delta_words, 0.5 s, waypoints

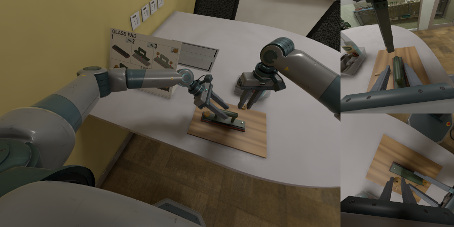R 327 524 437, 0 100 1, -100 0 3, 27. L 256 571 440, 78 57 -25, -31 -1 -95, 50. Base. Head 22 53. Camera 661, 0 80 60, 100 0 0

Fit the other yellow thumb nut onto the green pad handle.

R right 17 down 17 near 24 tipnear 1 ccw 11 close 26 L right 12 down 11 near 4 tipaway 0 B500500500
